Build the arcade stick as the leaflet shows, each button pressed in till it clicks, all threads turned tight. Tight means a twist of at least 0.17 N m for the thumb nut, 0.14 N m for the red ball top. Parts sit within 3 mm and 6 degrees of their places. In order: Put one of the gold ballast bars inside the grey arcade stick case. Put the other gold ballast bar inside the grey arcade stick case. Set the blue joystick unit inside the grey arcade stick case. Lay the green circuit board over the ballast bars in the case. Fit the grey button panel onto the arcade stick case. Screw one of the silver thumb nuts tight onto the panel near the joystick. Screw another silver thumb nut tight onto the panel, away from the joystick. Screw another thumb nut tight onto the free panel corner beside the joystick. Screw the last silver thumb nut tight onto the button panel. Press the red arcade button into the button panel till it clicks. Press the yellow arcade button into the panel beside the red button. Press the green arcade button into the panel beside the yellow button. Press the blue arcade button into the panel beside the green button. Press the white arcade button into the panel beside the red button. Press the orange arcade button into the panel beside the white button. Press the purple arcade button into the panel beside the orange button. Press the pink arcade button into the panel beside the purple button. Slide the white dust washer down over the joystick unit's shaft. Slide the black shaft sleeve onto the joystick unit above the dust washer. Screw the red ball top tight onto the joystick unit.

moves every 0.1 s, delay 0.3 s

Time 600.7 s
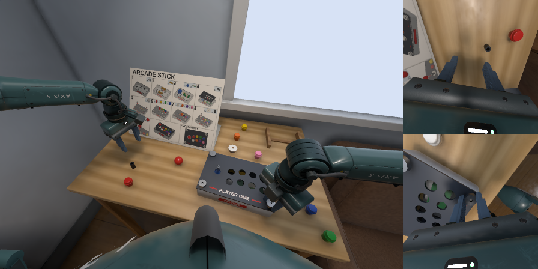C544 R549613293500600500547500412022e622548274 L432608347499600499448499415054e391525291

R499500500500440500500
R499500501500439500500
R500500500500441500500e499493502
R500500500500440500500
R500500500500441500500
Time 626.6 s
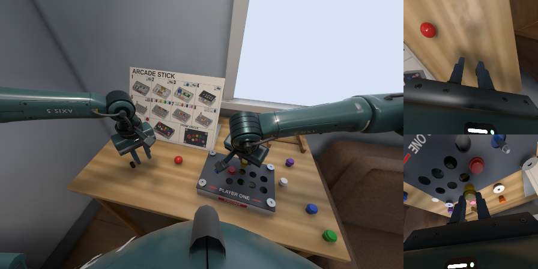C544 R536603324526591531422500563022e595535300 L449607329500600500421499438027e390528291

R500500500
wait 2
R500501500
R500503500
R500504500
R500505500
R500506500
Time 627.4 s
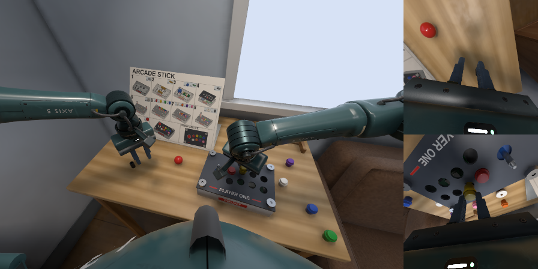C544 R535606322526592531422501563022e594536300 L449607329500600500421499438027e390528291

R500506500
R500505500
R500505500
R500505500
R500504500
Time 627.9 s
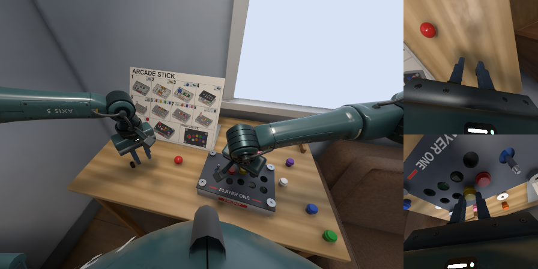C544 R535609322526592531422501563022e594538301 L449607329500600500421499438027e390528291

hold
hold
hold
R500500500500500500510
R500500500499500501505
R500501499494500505500
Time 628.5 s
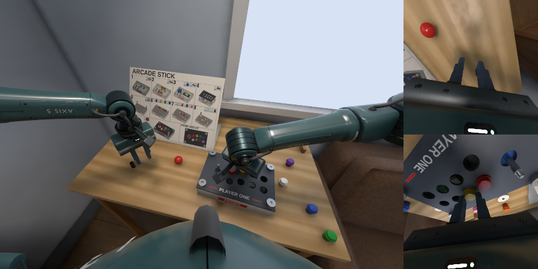C544 R535611322526592531422501563022e594539301 L449607329500600500421499438027e390528291

R499501498489501509500
R499501499486501512500
R499501499485500513500
R499501499485500513500
R498501498487500512489
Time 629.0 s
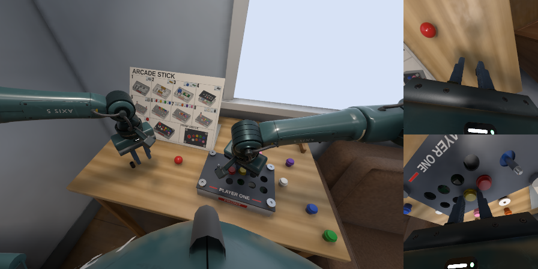C544 R535611321518596521423501564027e597539299 L449607329500600500421499438027e390528291

R499501499492500508500
hold
R500501500
R500502500
R500505500500500500493
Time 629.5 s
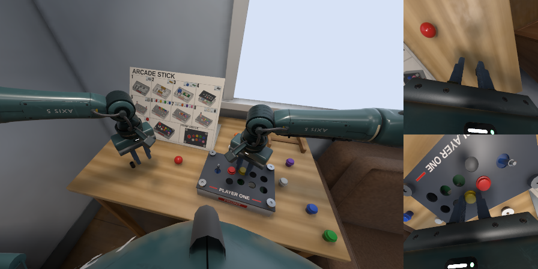C544 R534611321500600500423500564022e604542294 L449607329500600500421499438027e390528291

R500510500499500500504
R500514500
R500517499
R500517499500500500500
hold
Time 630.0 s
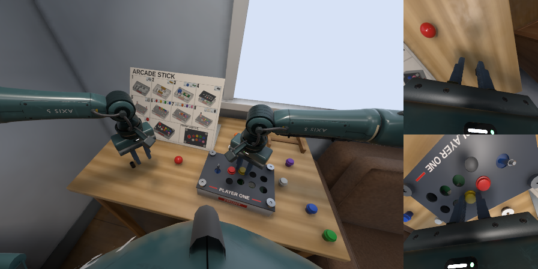C543 R534612321500600500423500564022e604542295 L449607329500600500421500438027e390528291

R501511500
R501506500
R500502500
R500499500
hold
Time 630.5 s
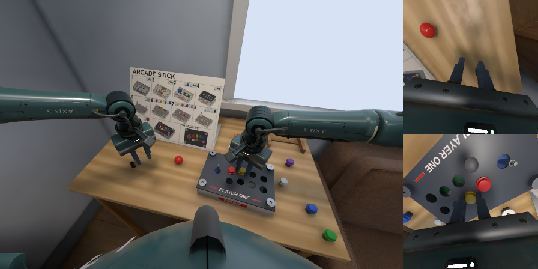C543 R534612321500600500423500563022e604543294 L449607329500600500421500438027e390528291

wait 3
R500498500
hold
hold
R500498500500500500510
R500498500500500500505
hold
hold
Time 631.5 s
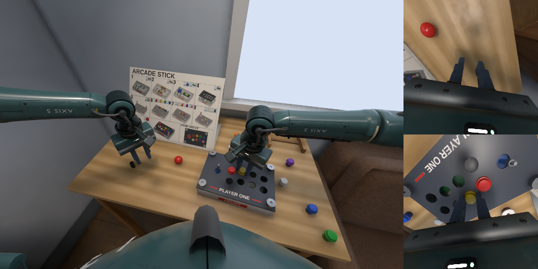C544 R534612320500600500423500563022e604543294 L449607329500600500421499438027e390528290

hold
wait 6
R500501500
hold
hold
hold
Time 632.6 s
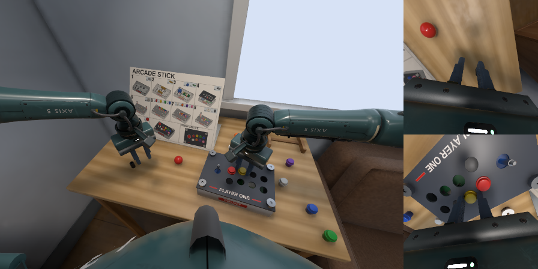C544 R534612321500600500423500564027e604542294 L449607329500600500421499438027e390528291

Re498489502
Re494476505
R499499500e492466506 Le500499500
Re489459506
Re487460505
Re484464504
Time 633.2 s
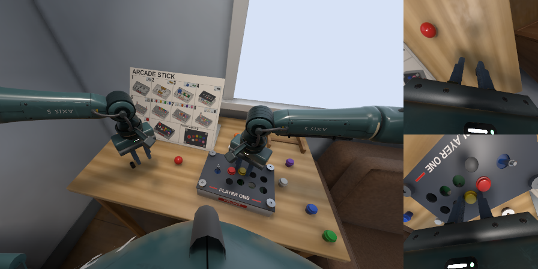C544 R534612321500600500423500563027e604540295 L449607329500600500421499438027e390528291

R499500500e482464503
Re480465502
Re478466501
Re474467501
Re478475500
